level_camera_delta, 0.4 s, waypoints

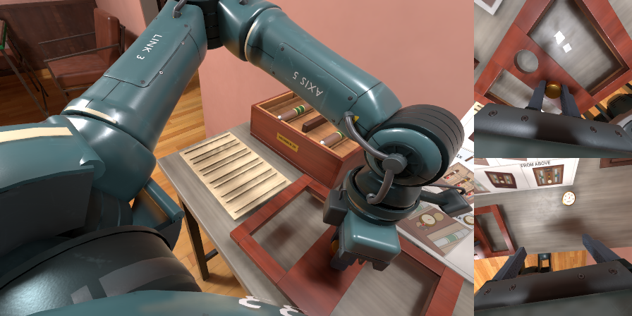R 389 167 -91, 1 100 1, 71 0 -71, 110. L 159 335 158, -1 100 0, -32 -1 -95, 29. Base. Head 45 42. Camera 400, 0 67 74, 100 0 0

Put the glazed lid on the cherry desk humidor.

R500500500499500501500 L482432528500450499471 B500499499 E497500
